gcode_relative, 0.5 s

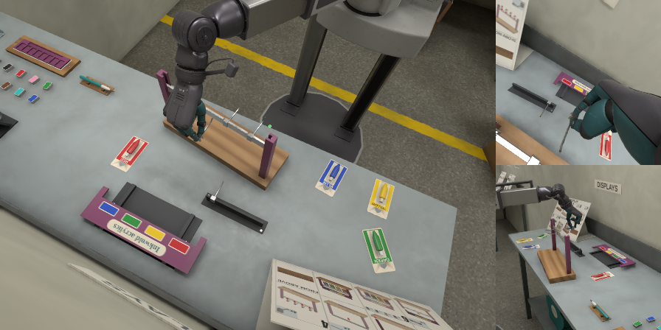R 739 -187 223, -11 15 -98, 99 -1 -12, 0, tips 15 39 122, 16 61 122, 7 32 70, -8 29 64, -17 31 56. Base. Camera 1036 84 820, -42 -19 -89, -49 87 5

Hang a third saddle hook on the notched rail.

G91 G1 X-76.1 Y-41.2 Z10.3 A0.1 B-0.5 C-2.6 S0.0
